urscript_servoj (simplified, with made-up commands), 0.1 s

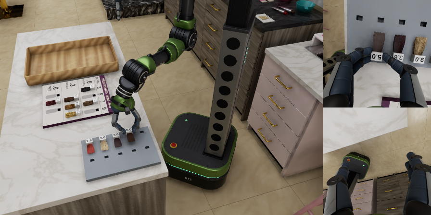R joints 2 39 51 36 -108 65, 663 -178 98, 2 1 -100, 47 -88 0, 126, tips 0 -75 146, 12 74 147, -12 74 147. L joints 79 -2 101 14 -61 132, 158 674 44, -23 19 -95, 77 64 -5, 21, tips 0 19 145, 12 -19 146, -12 -20 146. Torso joints 771. Base. Camera -258 1334 845, 29 -69 -67, -92 -38 0
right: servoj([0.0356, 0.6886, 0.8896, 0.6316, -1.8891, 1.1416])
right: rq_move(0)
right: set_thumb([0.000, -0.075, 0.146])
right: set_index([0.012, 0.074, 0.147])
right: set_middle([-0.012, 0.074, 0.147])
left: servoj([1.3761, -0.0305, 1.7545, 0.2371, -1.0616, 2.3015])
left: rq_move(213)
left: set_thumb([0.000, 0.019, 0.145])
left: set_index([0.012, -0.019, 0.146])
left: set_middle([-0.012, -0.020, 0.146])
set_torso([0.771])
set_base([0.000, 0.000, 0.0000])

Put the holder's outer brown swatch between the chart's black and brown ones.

left: servoj([1.3781, -0.0274, 1.8038, 0.2317, -1.1132, 2.3133])
left: rq_move(243)
left: set_thumb([0.000, 0.012, 0.143])
left: set_index([0.012, -0.012, 0.144])
left: set_middle([-0.012, -0.013, 0.144])
set_base([0.000, 0.000, -0.0001])
